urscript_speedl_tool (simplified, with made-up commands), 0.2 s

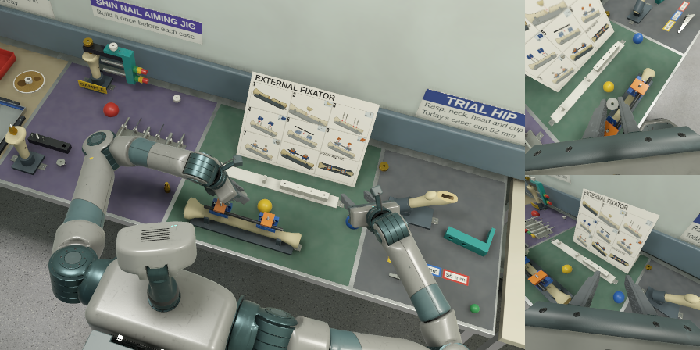R 350 1405 871, -16 64 75, 98 1 20, 58. L 24 1465 903, 44 87 23, 47 0 -88, 26. Base. Camera 1635, 5 83 55, 100 -6 0

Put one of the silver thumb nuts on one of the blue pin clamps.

right: speedl(in_tool([-0.001, 0.001, 0.000, 0.00, 0.00, 0.00]), a=5)
right: rq_move(139)
left: speedl(in_tool([0.090, 0.193, 0.059, 0.00, 0.00, 0.00]), a=5)
left: rq_move(222)
set_base([0.000, 0.000, 0.00])
